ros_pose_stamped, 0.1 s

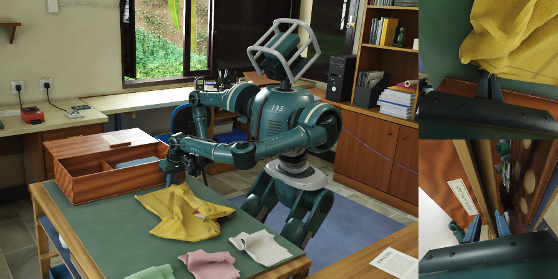R 273 -356 3, 93 38 1, 2 -1 -100, 31. L 428 -212 30, 0 -26 -96, 100 0 0, 4. Base. Camera 1235 1148 764, -56 -76 -32, -81 58 3
right_pose: {position: {x: 0.2730, y: -0.3555, z: 0.0034}, orientation: {x: -0.586, y: 0.389, z: -0.401, w: 0.587}}
right_gripper: {position: 0.0309}
left_pose: {position: {x: 0.4278, y: -0.2124, z: 0.0301}, orientation: {x: 0.700, y: 0.701, z: -0.092, w: 0.095}}
left_gripper: {position: 0.0038}
base: {forward: 0.0000, left: 0.0000, turn_left: 0.000}

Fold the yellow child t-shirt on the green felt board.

right_pose: {position: {x: 0.2781, y: -0.3535, z: 0.0034}, orientation: {x: -0.584, y: 0.391, z: -0.403, w: 0.586}}
right_gripper: {position: 0.0279}
left_pose: {position: {x: 0.4248, y: -0.2157, z: 0.0301}, orientation: {x: 0.702, y: 0.699, z: -0.098, w: 0.095}}
left_gripper: {position: 0.0009}
